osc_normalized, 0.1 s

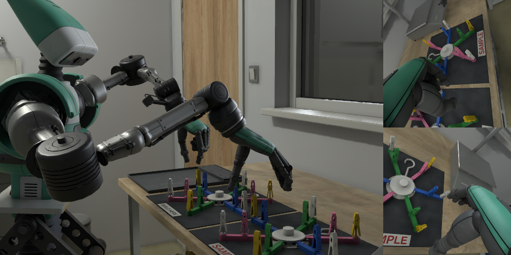R 523 -284 188, 0 0 -100, 100 0 0, 96, tips 15 -12 123, 21 106 124, 4 106 125, -13 107 122, -28 104 102. L 403 26 189, 0 0 -100, -73 68 0, 14, tips 15 -27 125, 15 -67 126, 6 -44 74, -10 -40 66, -22 -39 59. Base. Camera 311 -1235 441, 7 99 -13, 100 -7 -2

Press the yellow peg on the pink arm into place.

[0.000, 0.000, 0.000, 0.000, 0.000, 0.000, -1.00, 0.000, 0.000, 0.000, 0.000, 0.000, 0.000, 0.000, 0.000, 0.000, 0.000, 0.000, 0.000, 0.000, 0.000, 0.000, 0.000, 0.000, 0.000, 0.000, 0.000, 0.000, 0.72, 0.000, 0.000, 0.000, 0.000, 0.000, 0.000, 0.000, 0.000, 0.000, 0.000, 0.000, 0.000, 0.000, 0.000, 0.000, 0.059, -0.041, -0.033]
